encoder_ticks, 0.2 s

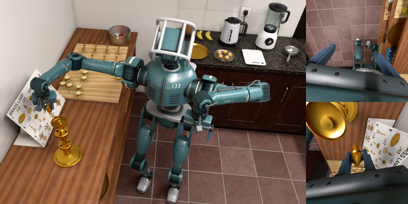R joints 122 71 -111 77 -90 115 -31, 400 -543 334, -23 -14 -96, 54 -84 -1, 29. L joints 147 47 -119 105 129 -97 50, 382 228 443, 0 0 -100, 0 -100 0, 110. Torso joints 424. Base. Camera 1236 303 1407, -69 -23 -68, -35 94 4
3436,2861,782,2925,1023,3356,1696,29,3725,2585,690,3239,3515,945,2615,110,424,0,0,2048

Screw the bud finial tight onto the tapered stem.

3496,2760,700,2899,1148,3356,1895,0,3726,2585,691,3237,3516,943,2614,110,423,0,0,2048
